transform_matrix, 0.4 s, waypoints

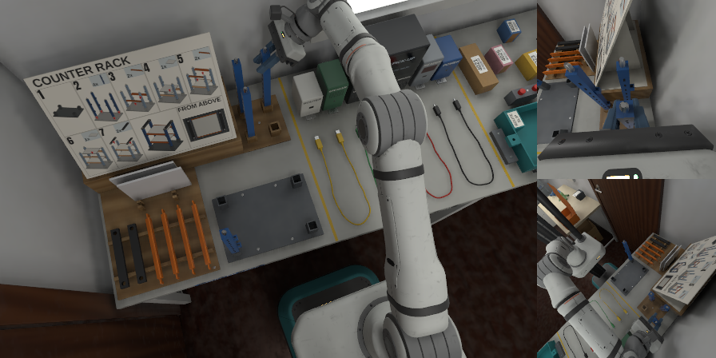R 775 56 1043, 5 71 -71, 100 -7 0, 20. Camera 206 235 1894, 30 -10 -95, -35 -94 -1
matrix: 0.050 0.997 0.051 0.775 0.705 -0.072 0.705 0.056 0.707 0.001 -0.707 1.043; gripper: 0.020

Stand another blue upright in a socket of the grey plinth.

matrix: 0.087 0.993 0.073 0.768 0.693 -0.113 0.712 0.056 0.716 -0.012 -0.698 1.096; gripper: 0.000
